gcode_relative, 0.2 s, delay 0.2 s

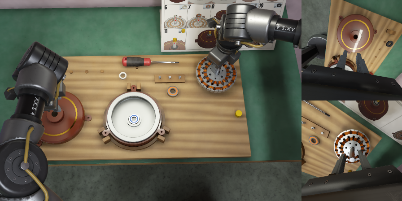R 586 -270 117, 0 0 -100, 33 -94 0, 40. L 646 251 179, 0 0 -100, 95 -33 0, 28. Base. Camera 212 142 1088, 34 -15 -93, -41 -91 0

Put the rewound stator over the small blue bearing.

T1 G91 G1 X0.6 Y0.2 Z-4.2 A0.0 B0.0 C0.0 S40.1
